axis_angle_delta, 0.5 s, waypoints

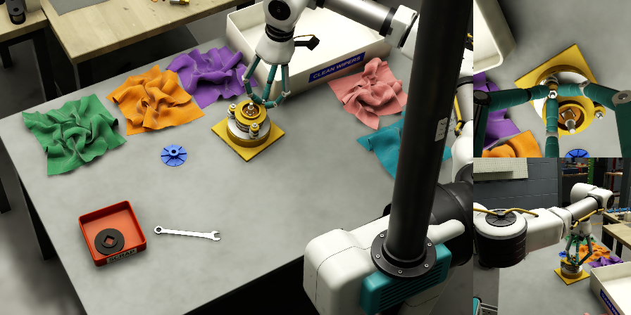R 655 -146 88, -3 9 -100, -69 72 9, 9, tips 0 -10 200, 11 7 200, -8 5 200. Base. Camera -283 482 1468, 49 -30 -82, -45 -89 6

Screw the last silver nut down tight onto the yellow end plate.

position: -0.1 0.0 -0.2; rotation: -0.65 0.73 -0.20 0.2; gripper: 0.0; thumb: 0.0 1.0 -0.4; index: -0.9 -0.6 -0.4; middle: 1.0 -0.6 -0.4
base: 0.0 0.0 0.0
